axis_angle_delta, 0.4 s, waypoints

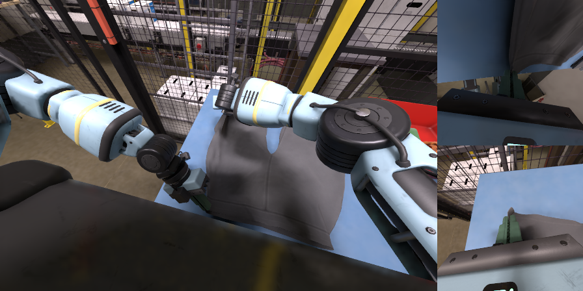R 700 109 74, 70 13 -71, 20 -98 2, 3. L 278 83 48, -24 -56 -79, 19 -83 53, 3. Base. Head 14 54. Camera 185 18 500, 56 14 -81, 25 -97 0

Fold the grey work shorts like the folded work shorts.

right position: -0.4 -0.2 4.7; rotation: 0.69 -0.46 -0.56 1.1; gripper: 0.1
left position: -0.1 -0.4 2.0; rotation: -0.99 -0.03 0.14 3.9; gripper: 0.5
base: 0.0 0.0 0.0
